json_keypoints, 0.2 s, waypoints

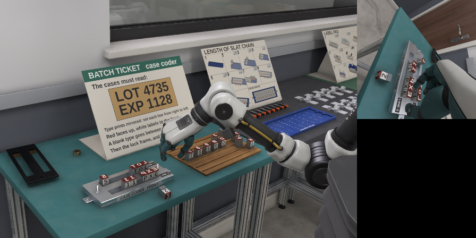R 509 -308 107, 20 -33 -92, 85 52 0, 19, tips 15 23 124, 15 70 125, 6 43 74, -10 40 66, -21 39 60. Base. Camera 384 689 637, 10 -92 -38, -99 -13 5
{"arm": {"points": [484.2, -268.4, 217.2, 492.1, -318.3, 106.7, 525.1, -298.3, 106.7], "thumb": [15.0, 23.2, 124.4], "index": [15.3, 70.4, 125.4], "middle": [6.0, 43.3, 74.4], "ring": [-9.9, 40.0, 65.9], "little": [-21.1, 38.6, 60.0]}, "base": [0.0, 0.0, 0.000]}

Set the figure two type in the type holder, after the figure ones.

{"arm": {"points": [481.9, -262.7, 219.4, 489.9, -313.3, 109.1, 523.1, -293.2, 109.1], "thumb": [15.0, 22.8, 124.1], "index": [15.1, 70.6, 125.3], "middle": [5.9, 43.2, 74.4], "ring": [-10.1, 40.3, 65.7], "little": [-20.8, 38.6, 60.0]}, "base": [-13.6, 28.9, 0.030]}
